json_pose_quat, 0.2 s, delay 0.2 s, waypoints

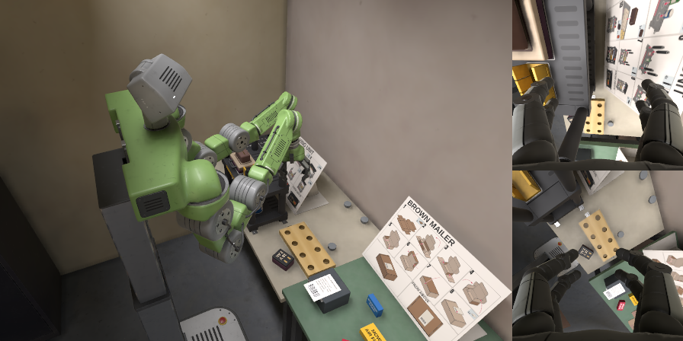R 515 91 1140, 13 -1 -99, 86 -51 11, 54, tips 19 -35 146, 18 35 146, -18 35 146, -18 -35 146. L 613 384 1043, -7 1 -100, 100 -4 -7, 126, tips 19 73 147, 18 -72 146, -18 -72 147, -18 72 147. Base. Camera -42 -847 2022, 30 72 -62, 91 -41 -3
{"right": {"position": [0.515, 0.091, 1.140], "rotation": [0.035, 0.866, 0.496, 0.053], "gripper": 0.054, "thumb": [0.019, -0.035, 0.146], "index": [0.018, 0.035, 0.146], "middle": [-0.018, 0.035, 0.146], "ring": [-0.018, -0.035, 0.146]}, "left": {"position": [0.613, 0.384, 1.043], "rotation": [0.030, -0.721, -0.692, 0.023], "gripper": 0.126, "thumb": [0.019, 0.073, 0.147], "index": [0.018, -0.072, 0.146], "middle": [-0.018, -0.072, 0.147], "ring": [-0.018, 0.072, 0.147]}, "base": [0.000, 0.000, 0.000]}

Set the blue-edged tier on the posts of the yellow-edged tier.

{"right": {"position": [0.515, 0.092, 1.140], "rotation": [0.034, 0.867, 0.495, 0.054], "middle": [-0.018, 0.036, 0.146], "ring": [-0.018, -0.036, 0.146]}, "left": {"position": [0.613, 0.386, 1.043], "rotation": [0.029, -0.721, -0.692, 0.023], "thumb": [0.019, 0.072, 0.147], "index": [0.018, -0.072, 0.147]}, "base": [0.010, 0.059, -0.018]}
